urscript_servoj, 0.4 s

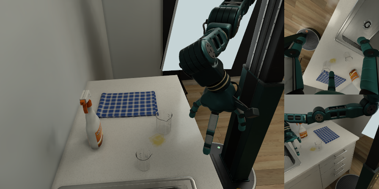R joints -57 77 18 36 -115 67, 340 505 262, 0 0 -100, 100 0 0, 148, tips 0 -84 153, 73 42 153, -73 42 153. Torso joints 821. Camera 548 929 688, -1 -83 -56, -100 5 -5
servoj([-0.9902, 1.3450, 0.3192, 0.6355, -2.0100, 1.1658])
rq_move(0)
set_thumb([0.000, -0.084, 0.153])
set_index([0.073, 0.042, 0.153])
set_middle([-0.073, 0.042, 0.153])
set_torso([0.821])

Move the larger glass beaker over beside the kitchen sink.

servoj([-0.9876, 1.3806, 0.2357, 0.6429, -1.9359, 1.2439])
rq_move(26)
set_thumb([0.000, -0.072, 0.153])
set_index([0.063, 0.036, 0.153])
set_middle([-0.063, 0.036, 0.153])
